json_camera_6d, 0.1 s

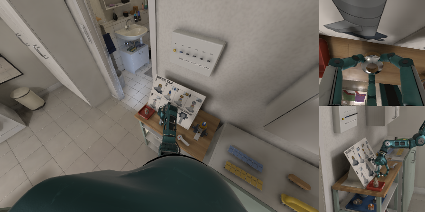R 35 118 919, 0 60 80, 55 67 -50, 48, tips 0 -32 152, 29 16 152, -28 16 151. Base. Camera 1712, 0 -60 -80
{"arm": {"position": [0.035, 0.118, 0.919], "rotation": [0.838, -0.436, 0.329, 0.546, 0.670, -0.503], "gripper": 0.048, "thumb": [0.000, -0.032, 0.152], "index": [0.029, 0.016, 0.152], "middle": [-0.028, 0.016, 0.151]}, "base": [0.000, 0.000, 0.000]}

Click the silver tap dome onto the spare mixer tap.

{"arm": {"position": [0.051, 0.102, 0.891], "rotation": [0.823, -0.453, 0.342, 0.568, 0.658, -0.494], "gripper": 0.033, "thumb": [0.000, 0.004, 0.133], "index": [-0.014, -0.008, 0.123], "middle": [0.011, -0.007, 0.125]}, "base": [0.000, 0.000, 0.000]}
